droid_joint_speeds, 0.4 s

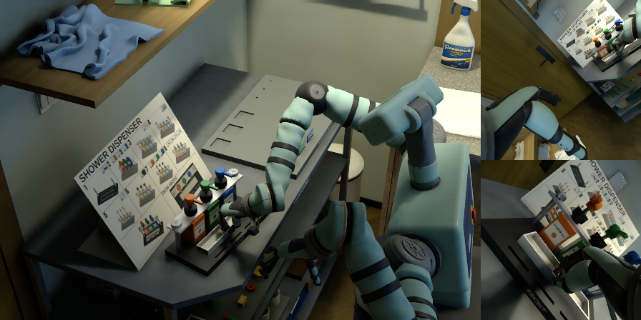R joints 126 26 -109 97 92 -89 143, 557 17 38, 13 -10 -99, 97 -21 15, 0, tips 13 35 104, 19 45 104, 6 43 105. L joints 130 131 -62 128 156 -120 73, 302 384 314, 0 0 -100, -100 0 0, 81, tips 13 10 103, 18 -89 104, 3 -90 105. Torso joints 158. Base. Camera 102 1301 1329, 24 -75 -61, -96 -29 -2

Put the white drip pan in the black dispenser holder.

[0.01, -0.02, 0.00, 0.00, 0.02, -0.01, 0.01, 1.00, -0.001, -0.001, 0.002, 0.001, 0.002, 0.004, 0.000, 0.000, 0.000, 0.00, 0.00, 0.00, 0.00, 0.00, 0.00, 0.00, 0.00, 0.000, 0.000, 0.000, 0.000, 0.000, 0.000, 0.000, 0.000, 0.000, 0.000, 0.000, 0.000, 0.000]
